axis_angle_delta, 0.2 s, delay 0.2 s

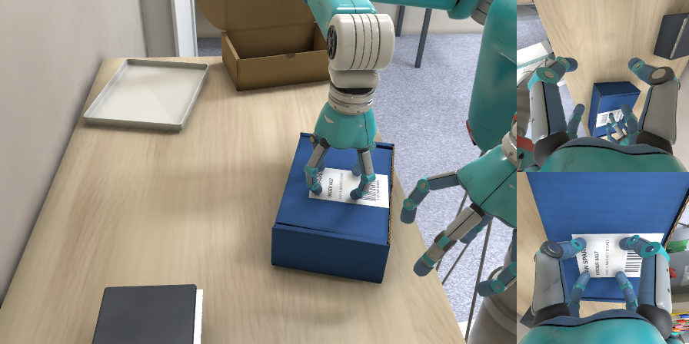R 441 -22 87, 3 -2 -100, -37 93 -3, 62, tips 0 -38 123, 38 0 123, 0 38 123, -38 0 123. L 412 213 166, 36 -11 -93, 82 51 26, 89, tips 0 51 124, 51 0 123, 0 -51 123, -52 0 124. Base. Camera 698 552 573, -18 -77 -61, -97 23 0

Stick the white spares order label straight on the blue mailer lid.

right position: -1.8 0.8 0.1; rotation: -0.30 -0.92 0.25 0.3; gripper: 6.2; thumb: 0.0 0.0 0.0; index: 0.0 0.0 0.0; middle: 0.0 0.0 0.1; ring: 0.0 0.0 0.1
left position: 0.0 -0.1 0.1; rotation: 0.74 -0.62 0.28 0.3; gripper: 9.0; thumb: 0.0 0.0 0.0; index: 0.0 0.0 0.0; middle: 0.0 0.0 0.0; ring: 0.0 0.0 0.0
base: 0.0 0.0 0.0
